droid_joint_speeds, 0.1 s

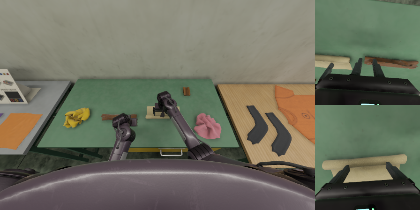R joints 18 -7 -21 69 -3 -89 25, 516 -38 933, 0 0 -100, 0 100 0, 110. L joints -18 -3 -14 113 39 -71 -28, 424 179 974, 37 0 -93, -1 100 0, 30. Torso joints 944. Base. Head 0 56. Camera 127 1 1643, 56 0 -83, 0 -100 0

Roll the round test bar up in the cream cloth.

[-0.16, 0.05, -0.05, 0.20, 0.01, -0.04, 0.02, 0.00, 0.01, -0.01, 0.01, -0.01, -0.01, 0.00, 0.00, 0.72, 0.000, 0.000, 0.000, 0.00, 0.00, 0.00]
